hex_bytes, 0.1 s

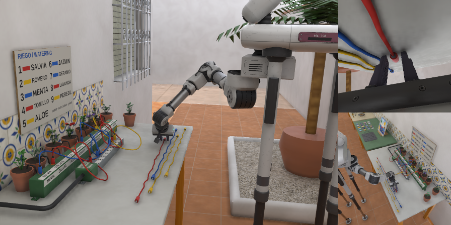R -13 576 1776, 10 70 70, -99 1 13, 26. Base. Camera 592, 1 23 97, 100 -2 0

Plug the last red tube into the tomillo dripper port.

800800800800800800FF6800800800
